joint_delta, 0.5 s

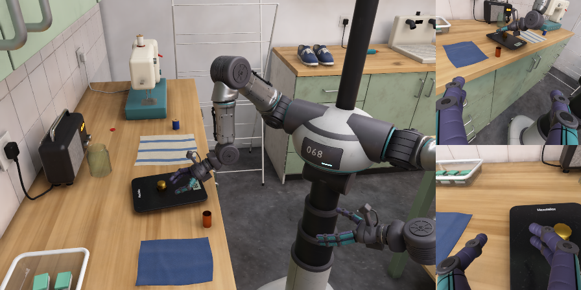R joints 140 17 -2 134 27 62 77, 366 -307 87, 73 -49 -48, -56 -83 0, 44, tips 0 -28 96, 8 27 97, -8 28 97. L joints 127 56 39 102 6 -55 -6, 332 120 162, -4 -93 -36, -99 0 10, 83, tips 0 50 96, 8 -49 97, -8 -49 97. Torso joints 343. Camera 898 252 671, -68 -53 -51, -61 79 0

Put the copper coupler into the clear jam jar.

R494332715522792524506504t500498500i500503500m500502500 L501500500500500500501500
